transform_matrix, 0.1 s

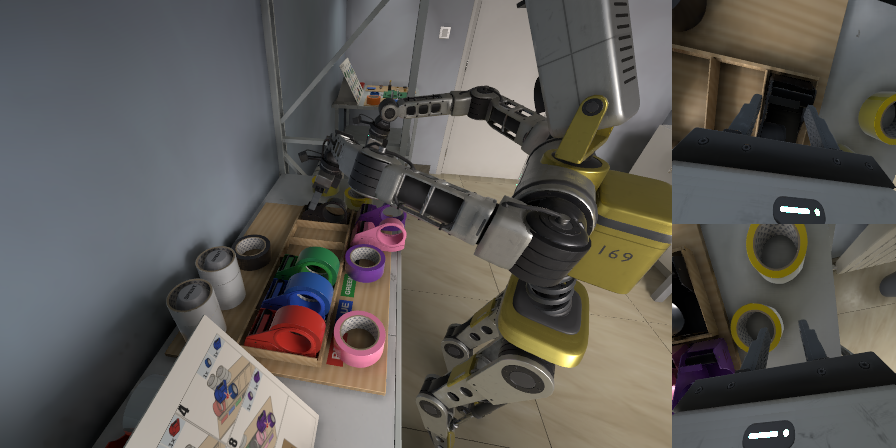R 606 -215 127, 31 15 -94, 44 -90 0, 41. L 626 44 97, 34 15 -93, 41 -91 0, 60. Base. Camera 108 681 605, 46 -66 -59, -82 -57 1
right matrix: 0.845 0.438 0.308 0.606 0.412 -0.899 0.148 -0.215 0.341 0.002 -0.940 0.127; gripper: 0.041
left matrix: 0.847 0.409 0.341 0.626 0.378 -0.913 0.154 0.044 0.374 -0.001 -0.927 0.097; gripper: 0.060
base: 0.000 0.000 0.000

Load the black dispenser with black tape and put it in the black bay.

left matrix: 0.850 0.401 0.342 0.632 0.371 -0.916 0.152 0.047 0.374 -0.002 -0.927 0.081; gripper: 0.061
